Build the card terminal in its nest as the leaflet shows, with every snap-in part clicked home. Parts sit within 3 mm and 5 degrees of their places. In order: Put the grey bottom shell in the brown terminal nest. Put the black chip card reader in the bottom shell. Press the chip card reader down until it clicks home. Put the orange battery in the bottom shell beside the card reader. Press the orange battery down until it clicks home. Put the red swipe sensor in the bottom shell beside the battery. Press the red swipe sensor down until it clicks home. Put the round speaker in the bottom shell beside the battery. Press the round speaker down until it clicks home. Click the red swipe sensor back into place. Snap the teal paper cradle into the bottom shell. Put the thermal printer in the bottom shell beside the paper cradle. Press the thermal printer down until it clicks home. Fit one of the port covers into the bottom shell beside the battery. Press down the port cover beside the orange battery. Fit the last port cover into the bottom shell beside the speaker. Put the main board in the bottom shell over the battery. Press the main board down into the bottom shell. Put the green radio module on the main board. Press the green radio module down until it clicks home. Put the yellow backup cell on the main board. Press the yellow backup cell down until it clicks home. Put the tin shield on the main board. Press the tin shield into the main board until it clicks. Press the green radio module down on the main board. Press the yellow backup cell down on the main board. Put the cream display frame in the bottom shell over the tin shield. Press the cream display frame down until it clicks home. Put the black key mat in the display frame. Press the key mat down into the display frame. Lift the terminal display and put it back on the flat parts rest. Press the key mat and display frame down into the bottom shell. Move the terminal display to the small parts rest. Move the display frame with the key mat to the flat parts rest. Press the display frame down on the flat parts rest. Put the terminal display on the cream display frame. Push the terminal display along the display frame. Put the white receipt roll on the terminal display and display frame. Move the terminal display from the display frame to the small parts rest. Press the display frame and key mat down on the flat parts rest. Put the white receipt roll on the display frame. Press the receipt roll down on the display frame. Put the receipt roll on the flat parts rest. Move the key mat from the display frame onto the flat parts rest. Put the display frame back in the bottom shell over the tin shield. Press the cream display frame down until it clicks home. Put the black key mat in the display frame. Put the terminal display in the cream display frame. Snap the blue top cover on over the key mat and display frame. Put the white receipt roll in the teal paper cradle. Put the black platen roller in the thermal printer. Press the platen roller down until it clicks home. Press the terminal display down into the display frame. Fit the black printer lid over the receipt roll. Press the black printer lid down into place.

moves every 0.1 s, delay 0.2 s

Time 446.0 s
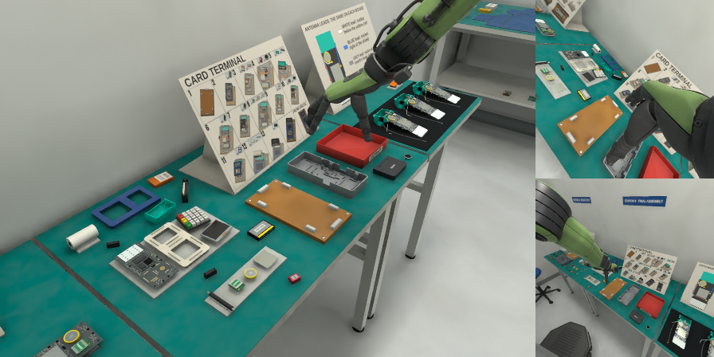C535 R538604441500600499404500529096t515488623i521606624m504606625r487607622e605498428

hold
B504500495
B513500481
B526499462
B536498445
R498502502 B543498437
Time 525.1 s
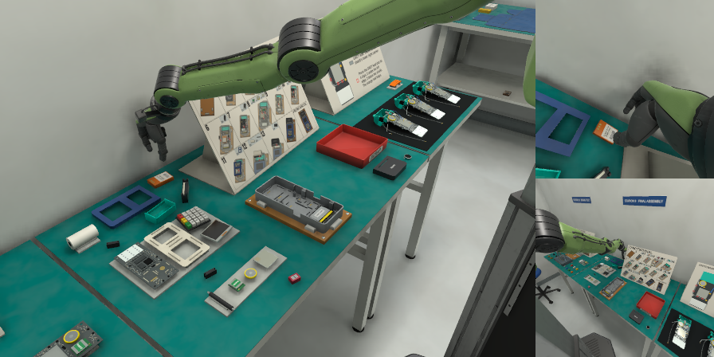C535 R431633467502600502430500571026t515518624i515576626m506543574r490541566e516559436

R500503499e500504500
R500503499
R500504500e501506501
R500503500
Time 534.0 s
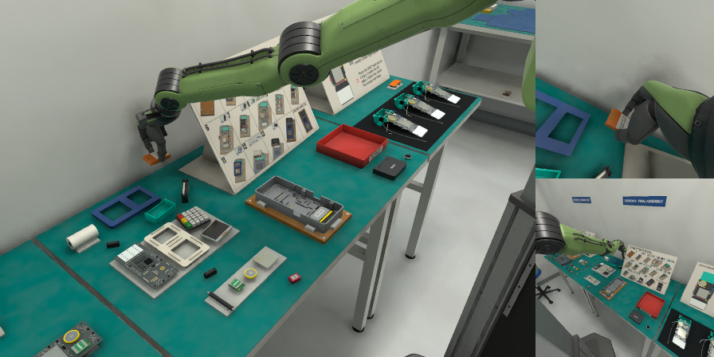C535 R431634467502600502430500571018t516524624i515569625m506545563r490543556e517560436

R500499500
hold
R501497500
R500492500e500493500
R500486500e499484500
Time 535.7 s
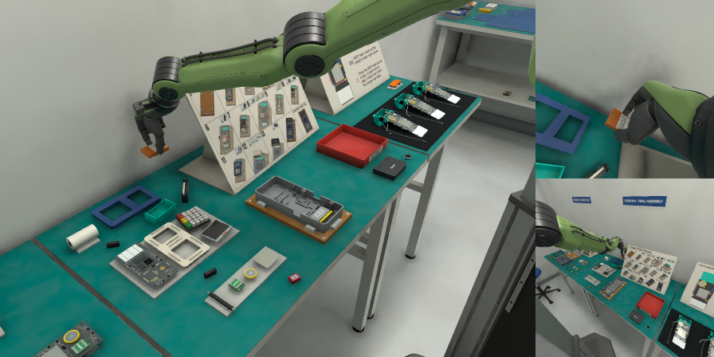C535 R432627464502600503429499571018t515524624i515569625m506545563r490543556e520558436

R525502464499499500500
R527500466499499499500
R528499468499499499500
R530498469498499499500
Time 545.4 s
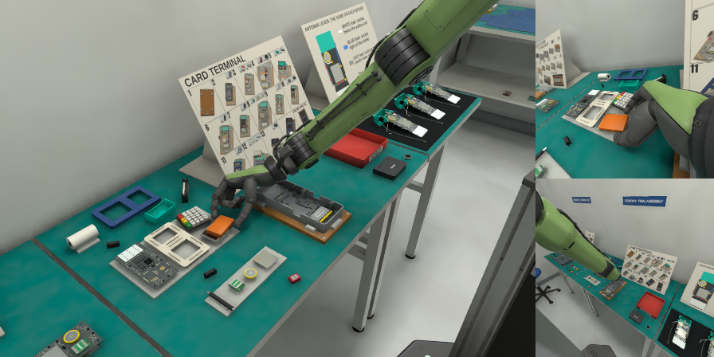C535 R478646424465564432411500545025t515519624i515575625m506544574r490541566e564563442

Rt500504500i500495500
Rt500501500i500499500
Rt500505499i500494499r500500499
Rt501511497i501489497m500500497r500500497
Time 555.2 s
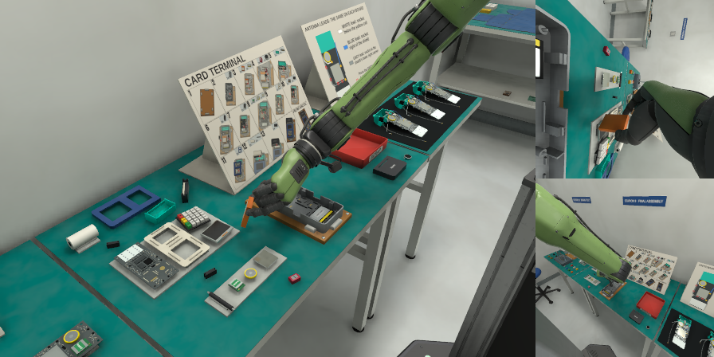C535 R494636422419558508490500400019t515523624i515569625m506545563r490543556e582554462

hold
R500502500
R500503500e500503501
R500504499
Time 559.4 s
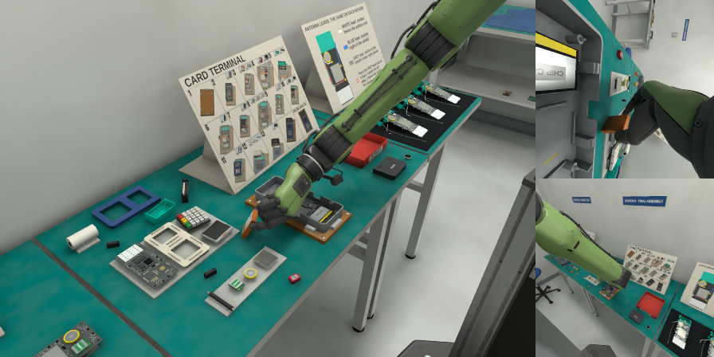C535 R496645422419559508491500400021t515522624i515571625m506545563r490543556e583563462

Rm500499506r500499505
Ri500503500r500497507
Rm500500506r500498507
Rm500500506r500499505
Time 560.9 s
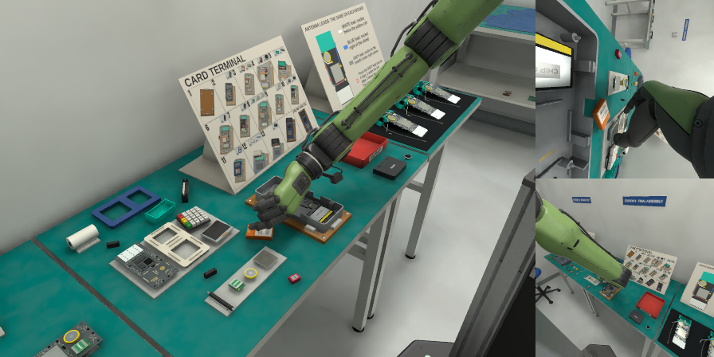C535 R495643422419559508491500400028t514517624i515577625m506544574r490540566e583562462

R501488500
hold
hold
R499500500
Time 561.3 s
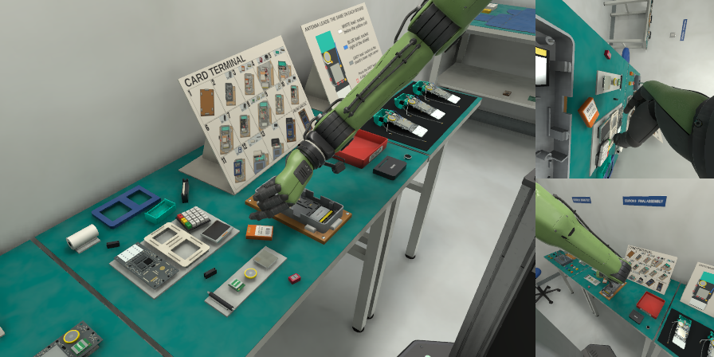C535 R496637422420559508491500400028t514517624i515577625m506544574r490540566e583554462

hold
Rt500499500i500501500
R500500500499502499500t500498500i500502500
R499500500498504497500t500499500i500501500
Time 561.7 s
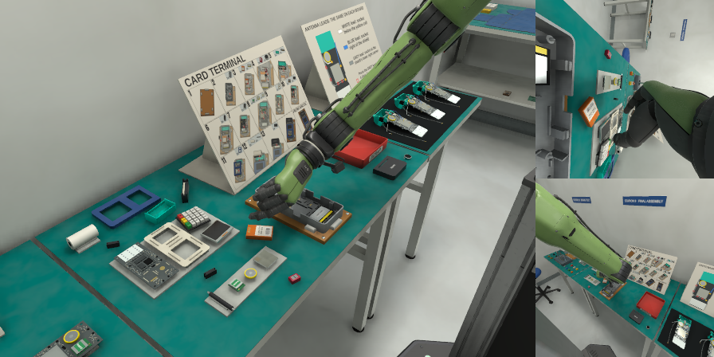C535 R495637422420559508491500400028t514517624i515577625m506544574r490540566e583554462

R498501499496507494500t501496500i500503500
R498502499494510491500t501499500i500501500
R499502499493512490500t500496500i500505500
R499502499493513490500t500499500i500501500
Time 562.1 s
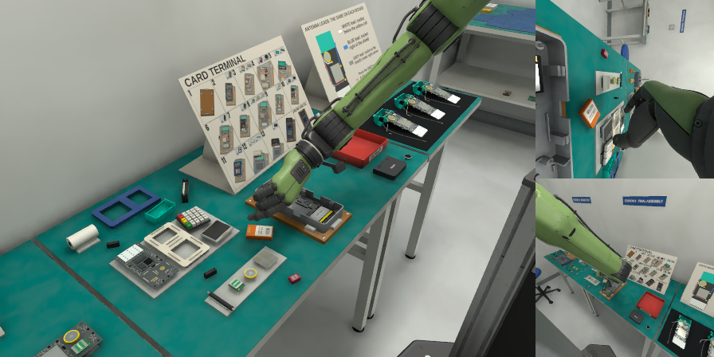C535 R495637422424564510484497401032t515514624i515579625m506544574r490540566e583554462

R499502500493513490500t500495500i500505500
R499501499493513490500t500499500i501500500
R499500499493513491500t500495500i500505500
R499499499494513491500
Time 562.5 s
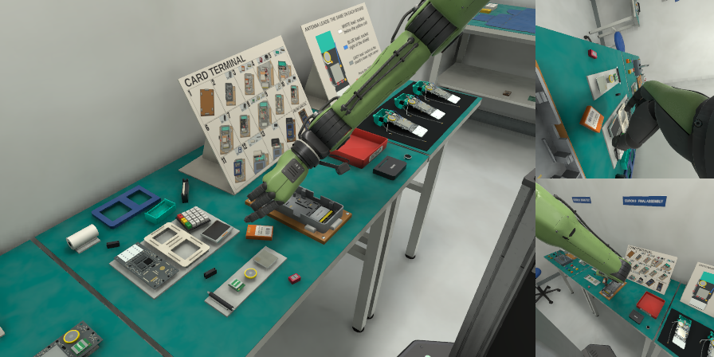C535 R496639422437576516466491407038t515511624i515583625m506544574r490540566e582555462

R499499500494514491500
R499499500493514492500
R500499499493514492500
R500498499493514492500
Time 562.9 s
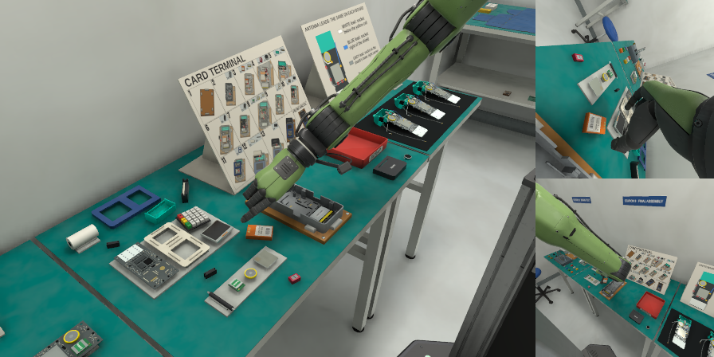C535 R497639421452585520447489416043t515507624i515587625m506544574r490540566e581554462

R500498500494513494500
R499498500495510495500
R499500500497508496500
R499501500497507497500
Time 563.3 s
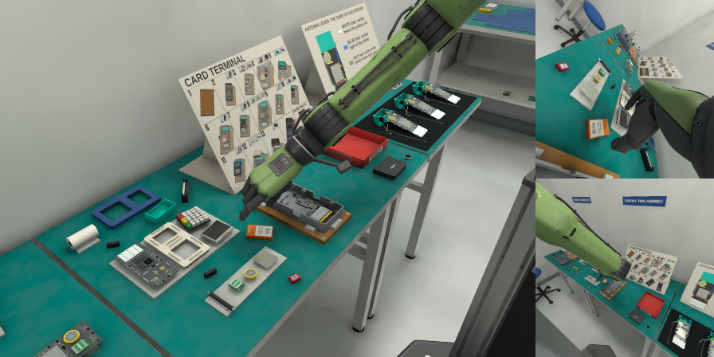C535 R497638421465592519431488429043t515507624i515587625m506544574r490540566e580554462

R500503500496509496500
R500504501494513495500
R499505501494515494500
R499505501494515494500
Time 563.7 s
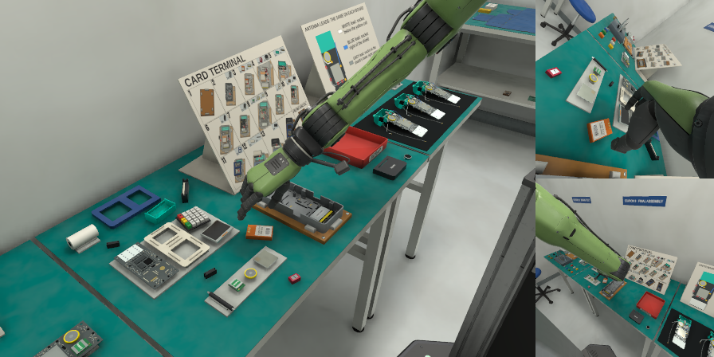C535 R497639420472594518422488439043t515507624i515587625m506544574r490540566e579555461

R499505501494515495500
R499505501493516495500
R499505500493516495500
R499505500494516495500
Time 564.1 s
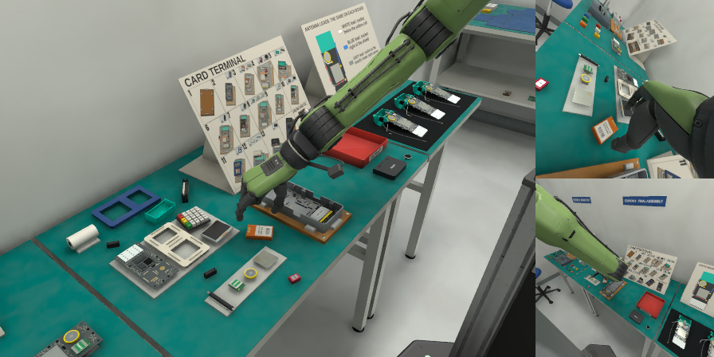C535 R497641420484598514409491459043t515507624i515587625m506544574r490540566e579556458

R499504501494516496500
R499504500494516496500
R499504500494516496500
R499503500494516496500
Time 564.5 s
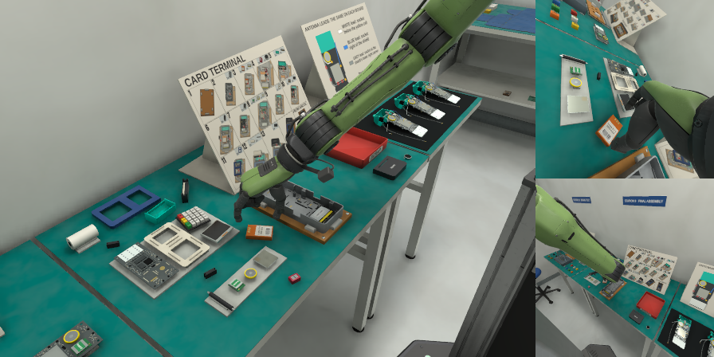C535 R497643419493599507402494482043t515507624i515587625m506544574r490540566e578558455

R499502500495514497500
R500502500496511498500
R501501500498507498500
R500500500499503499500
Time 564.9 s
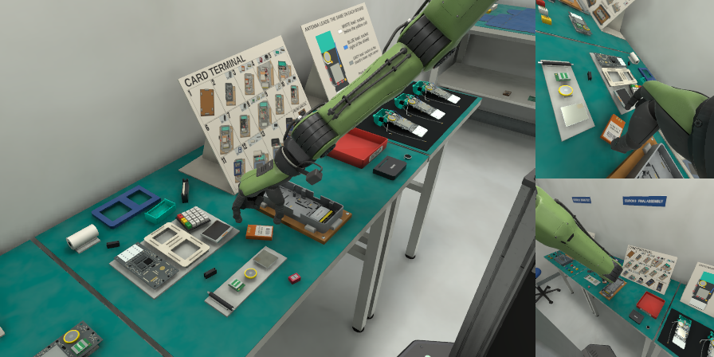C535 R497644419499600501400499504043t515507624i515587625m506544574r490540566e576559453

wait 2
R500500500t500501500i500499500
R501501500
R502502500
R502502499t500506500i500494500m500500499
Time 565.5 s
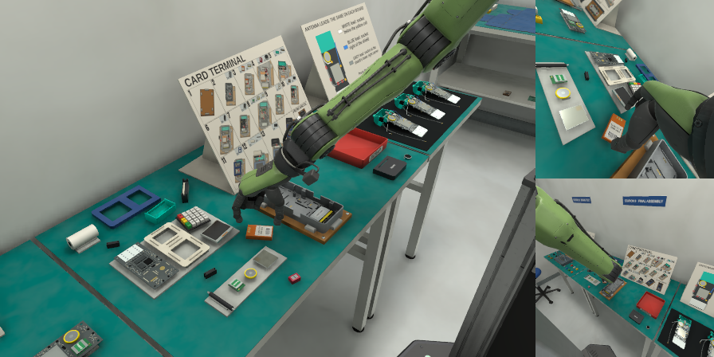C535 R497644418500600499400500508043t515507624i515587625m506544574r490540566e576559452

R501502499t501500500i500499500m500500501
Rt500499500m500500501
Rt500498500i500502500
hold
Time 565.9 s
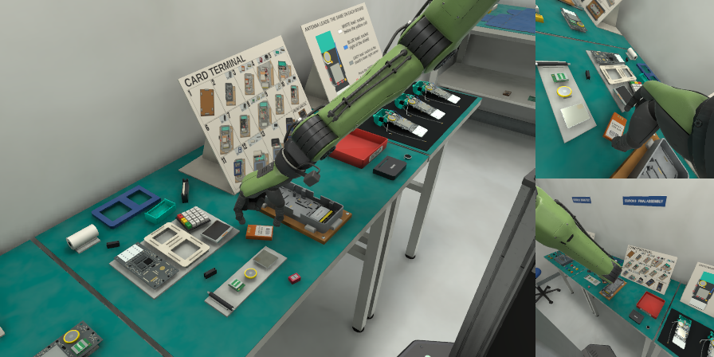C535 R497645418500600499400500508038t515510624i515583625m506544574r490540566e576560451

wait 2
R500500500
R500501500
R500502500
R500503500
R500504500e500504500
R501504500
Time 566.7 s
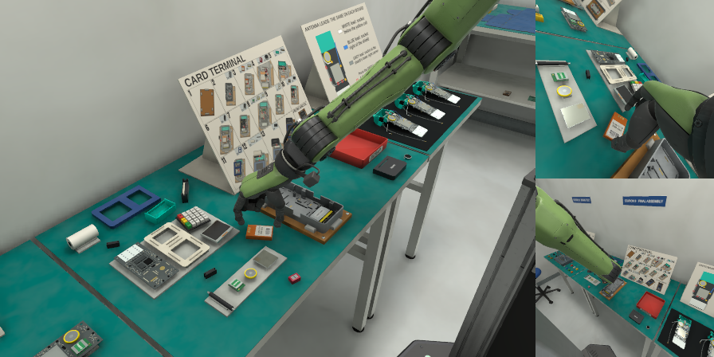C535 R497646418500600499400500508040t515509624i515585625m506544575r490540566e576560451

R501504500e500505501
R500504500
R500505500e500506500
R500505500
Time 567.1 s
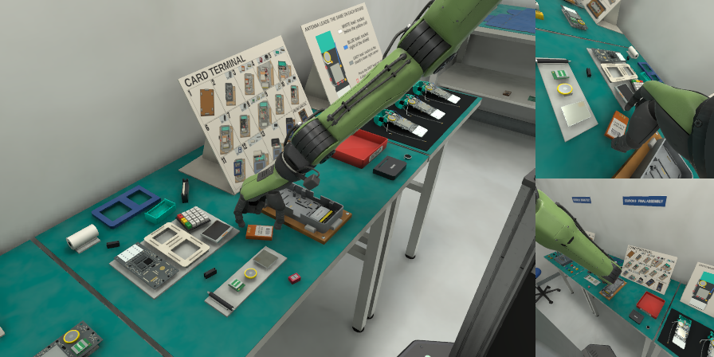C535 R497647418500600499400500508040t515509624i515585625m506544575r490540566e576561451

R500505500e500506501
R500504500
R500504500e500505500
R500504500
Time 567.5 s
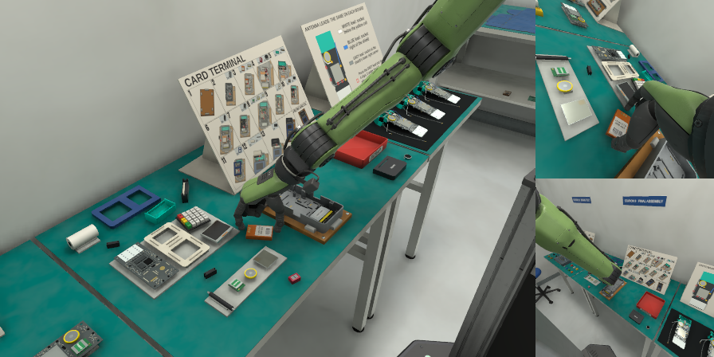C535 R497649418500600499400500508040t515509624i515585625m506544575r490540566e576564451

R500504499e500505500
R500503499
R501502500
R501501500
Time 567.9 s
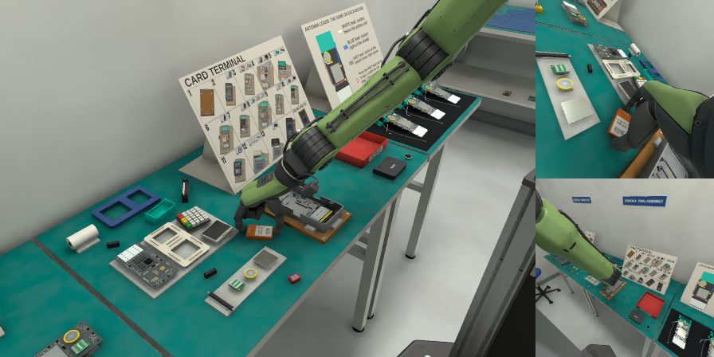C535 R497651418500600499400500508040t515509624i515585625m506544575r490540566e576565451

hold
R500501500
hold
hold
Rt500504500i500495500
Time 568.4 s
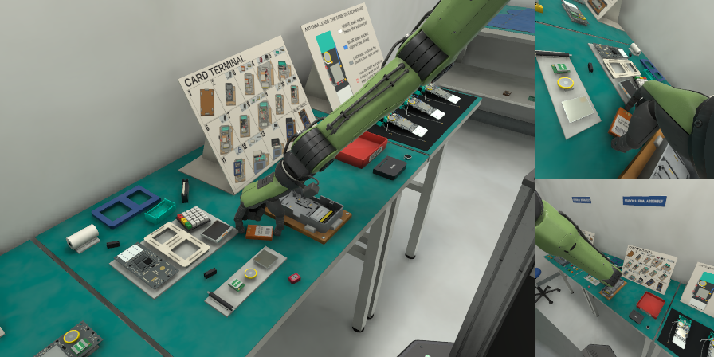C535 R497652418500600499400500508040t515509624i515585625m506544575r490540566e576566451

Rt500505500
Ri500495500
Rt500504500i500495500
Rt500499500i500495500
Rt500501500i500497500
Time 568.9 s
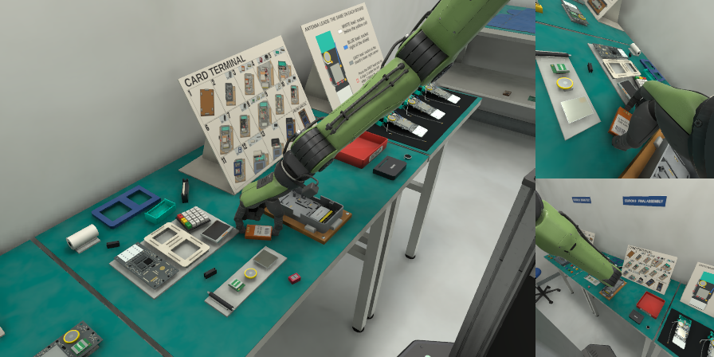C535 R497652418500600499400500508035t515512625i515581625m506544575r490540566e576566451

Rt500510499i501490499m500500498r500500499
Rt501519498i502483498m500500497r500500497
Rt501520497i502480497m500500497
Rt501521496i502478496m500500497r500500497
Rm500500497r500500497
Rm500500497
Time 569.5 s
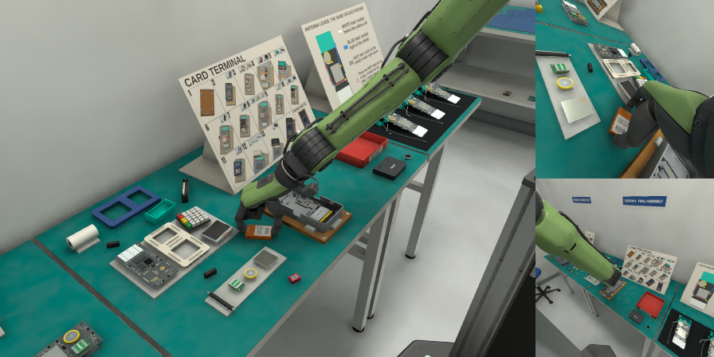C535 R497652418500600499400500508032t515514624i515580625m506544571r490540563e576566451

Rm500500497r500501497
hold
R501496500m500500497r500501497
R501489500e500490501
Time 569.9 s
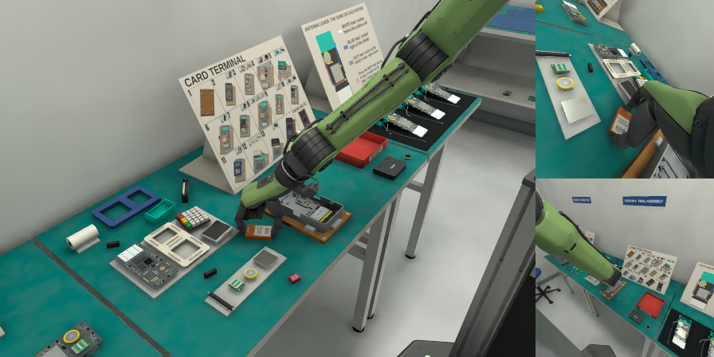C535 R497652418500600499400500508032t515515624i514580625m506544568r490541559e576566451

R500482499m500500497r500501498e500483499
R500483499e499482497
R500490499
Rm500501499
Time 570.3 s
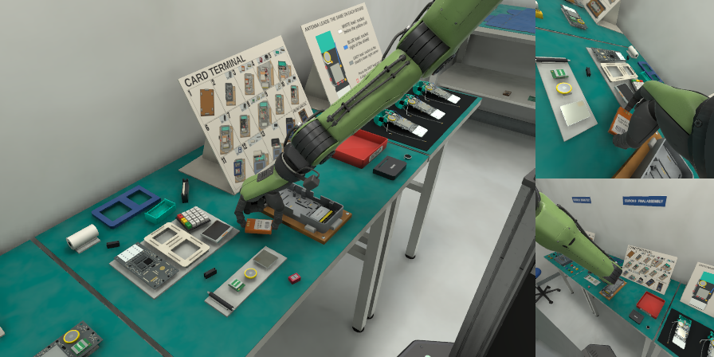C535 R497647419500600499400500508032t515515624i514580625m506544564r490542556e577562452

hold
R500500500
hold
hold
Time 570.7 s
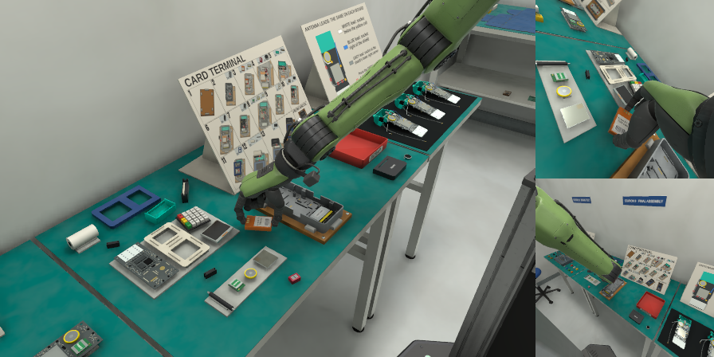C535 R497645418500600499400500508032t515515624i514580625m506545563r490543556e576560452

R503492502
R505482506501500501500
R507482508500502500500
R509490508500505499500
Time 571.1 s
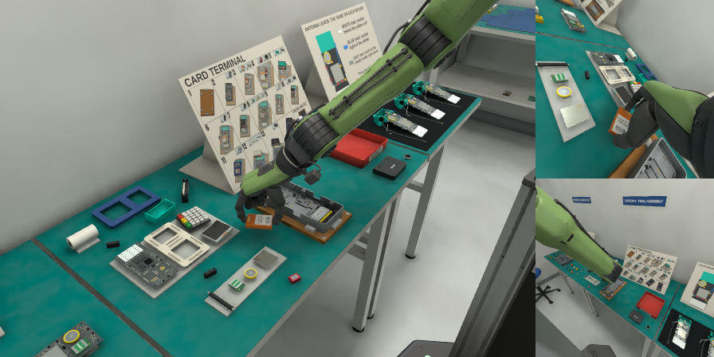C535 R498643419500600499400500508032t515515624i514580625m506545563r490543556e577559453

R512497509499508498500
R515498511499511497500
R517497512499512497500
R519497513499513497500
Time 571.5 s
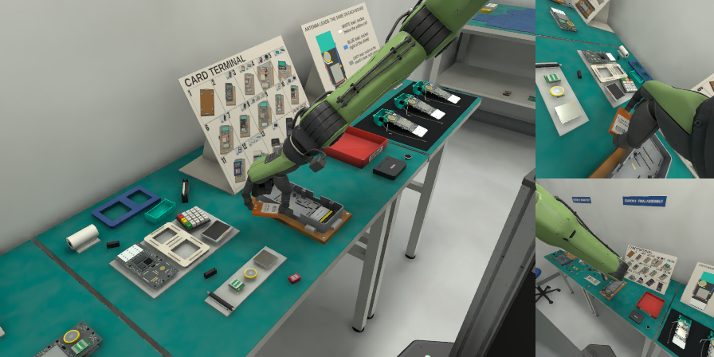C535 R502639423501600499401501516032t515515624i514580625m506545563r490543556e578556459

R516497512499511498500
R512497509499509498500
R509498506500507499500
R507500505500507499500
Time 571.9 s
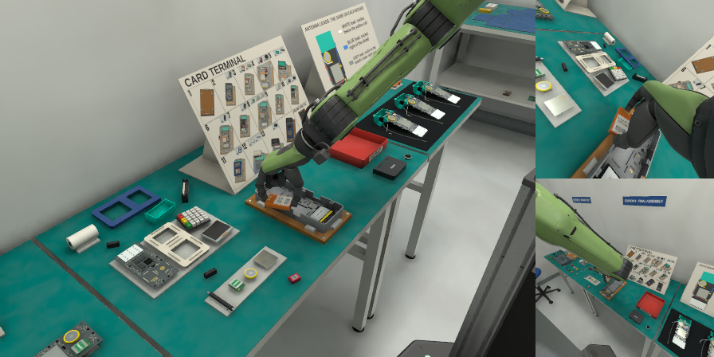C535 R508638428504600497406505533032t515515624i514580625m506545563r490543556e581553463

R509502507500508498500
R512504509499511498500
R513504510499513498500
R512503510499513499500
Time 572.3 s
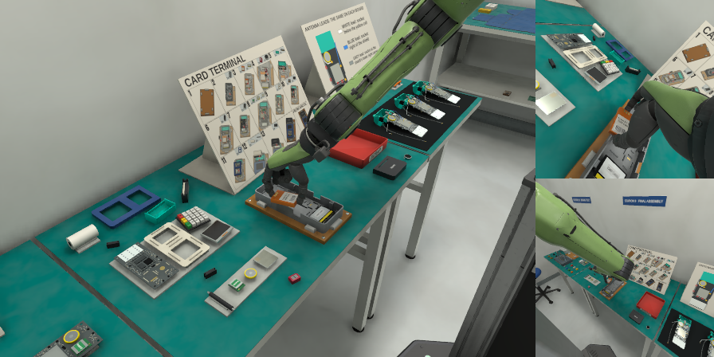C535 R511638431506600496410507543032t515515624i514580625m506545563r490543556e582552465

R511502509500511499500
R509501507500509499500
R506501504500505499500
hold
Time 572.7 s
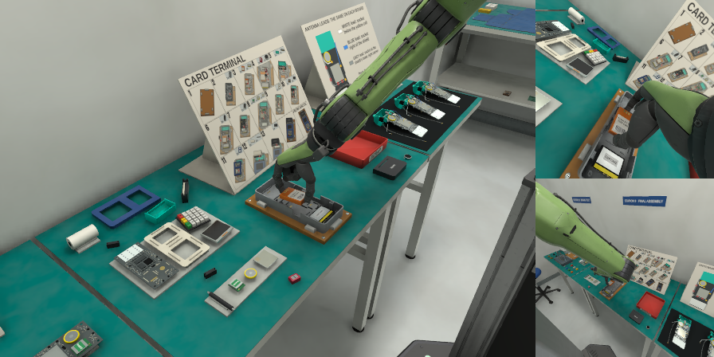C535 R516639435506600494419508558032t515515624i514580625m506545563r490543556e584552466

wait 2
R499500500
hold
R499499500
R499499500
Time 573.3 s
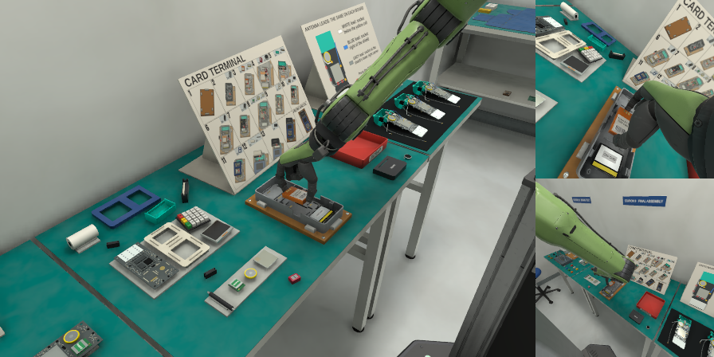C535 R516640436506600494421508561032t515515624i514580625m506545563r490543556e585552466

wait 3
R500500500
R500501500
hold
R500502500500500500500
R501503500
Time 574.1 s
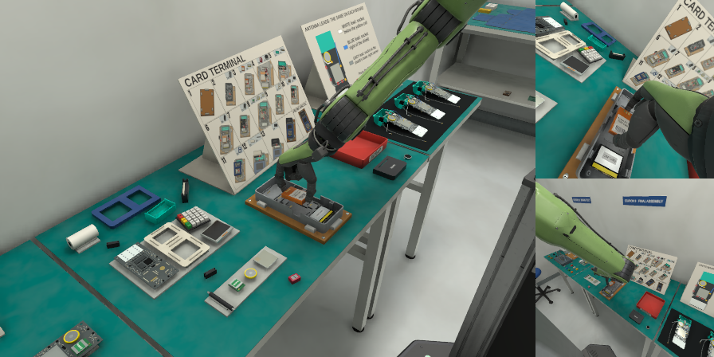C535 R516640436506600494421508561032t515515624i514580625m506545563r490543556e584552466

R501503500e500503501
R501504500
R500504500e500505501
R500504500
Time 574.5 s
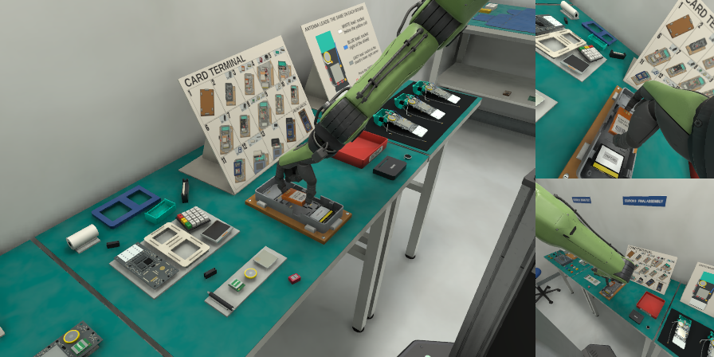C535 R516641436506600494421509560032t515515624i514580625m506545563r490543556e585553465

R500505500e500505501
R500505500
R500505500e500506501
R500505500t500520497r500501500
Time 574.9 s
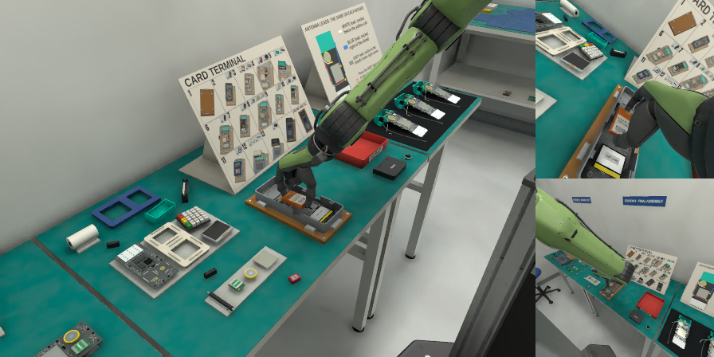C535 R516643436506600494421509560032t515515624i514580625m506545563r490543556e585555465

R501505500e500505501
R500504499
R501504499e500505501
R500504499
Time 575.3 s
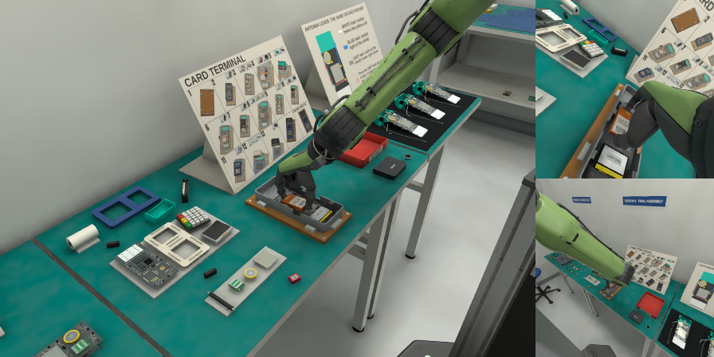C535 R516645436506600494421509561033t514514624i514580625m506545563r490543556e585557465

R500503500
R500502500e500502501
R501502500
R501502500
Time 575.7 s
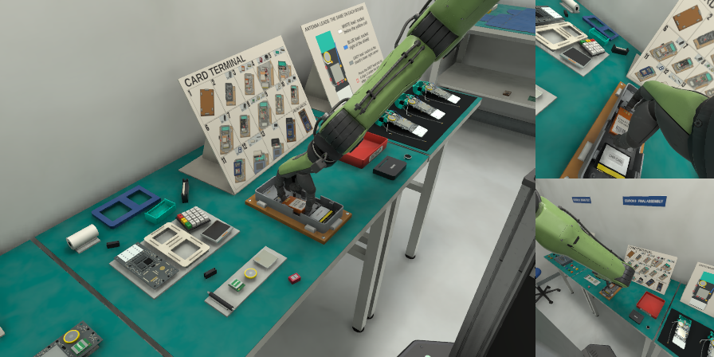C535 R516646436506600494421509560033t514514624i514580625m506545563r490543556e585559465

hold
hold
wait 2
R500501500
hold
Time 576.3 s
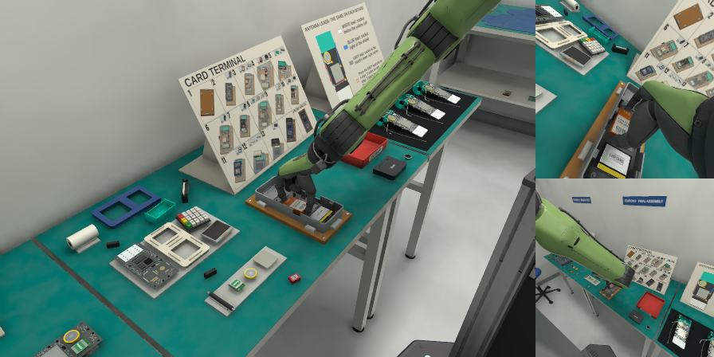C535 R516647436506600494421509561033t514514624i514579625m506545563r490543556e585559465

hold
R500500500
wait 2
R499500500t501516498i502484498
Rt501505500i501495500
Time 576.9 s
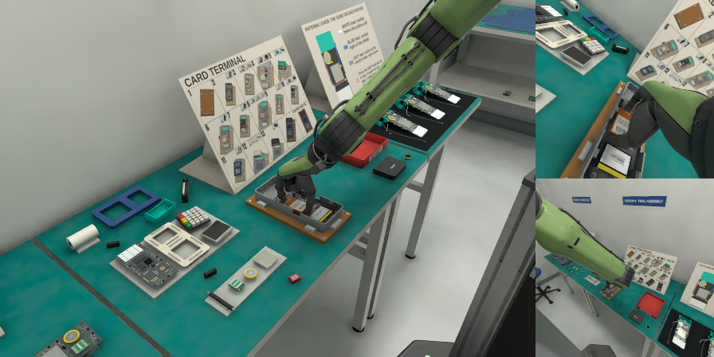C535 R516647436506600494421509561033t514514624i514579625m506545563r490543556e585559465

Rt500499500i500501500
Rt500498500i500502500
Rt500498500i500503500
Rt500497500i500504500
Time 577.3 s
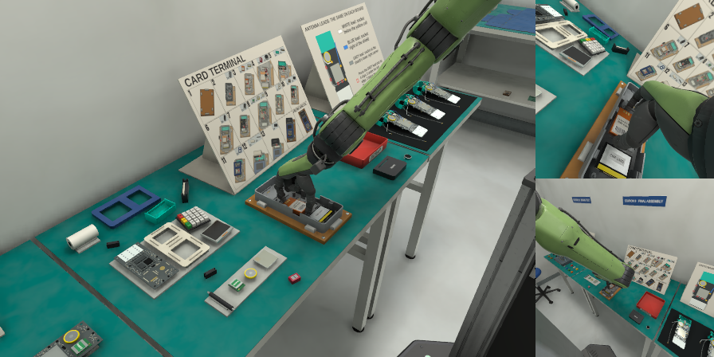C535 R516647436506600494421509561035t514512624i514581625m506545563r490543556e584560465

Ri500504500
Ri500503500
Rt500498500
hold
hold
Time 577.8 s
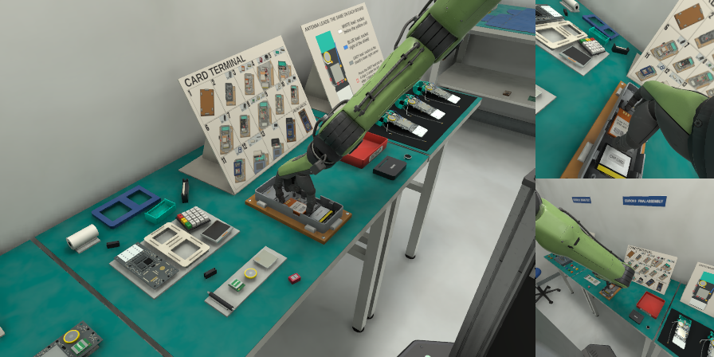C535 R516647436506600494421509561040t514510624i514585625m506545563r490543556e584560465

R500496500
R501491500501500501500t500498500
R501487500i500499500m500500502r500499501
R500487500501500502500i500499500m500499506r500499505
R500492500t501501500m500500506r500499505
R500497499m500500506r500499505
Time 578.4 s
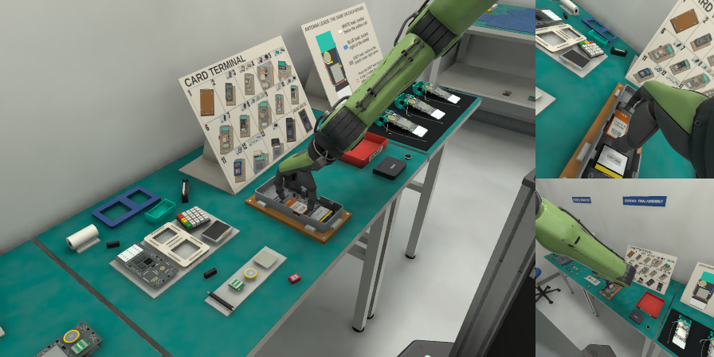C535 R516644436505600495421507561042t514508625i514585625m506545563r490543556e584558467

Rm500500505r500499505
Rm500499504r500498504
R501500500t500503500i500495500r500499503
Rt500504500m500500501
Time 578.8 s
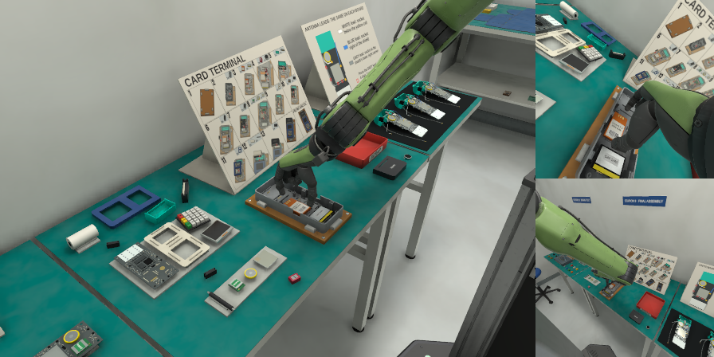C535 R516642436504600495421506561041t515509624i514585625m506544571r490541563e584557468

R501501500500501500500t500508500i501491500m500500501
R500501499t500510500i501495500
Rt500510500i500492500
R500501499t500510500i500490500
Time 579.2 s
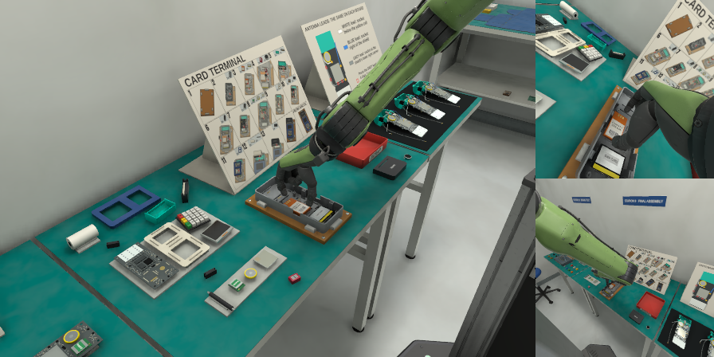C535 R516642436504600495421506561033t515513625i515579625m506543574r490540566e584557468

Rt500500499i500498500
R500501499t501506499i501493499m500500498r500500498
Rt500503500i500495500m499500500r501500500
R501501499500500500500i500496500r500500501
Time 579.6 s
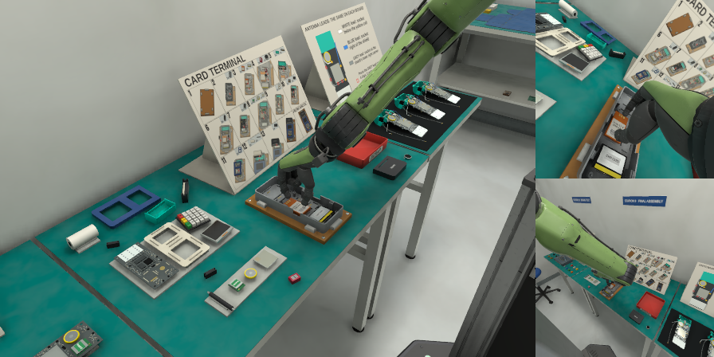C535 R516643436505600495421507561017t515524624i515569625m507543574r490540566e584557468

Rt500503500i500497500m500500501
R501502500t500504500i500496500
R500504500t500504500
R500504500500500499500t500504500i500496500
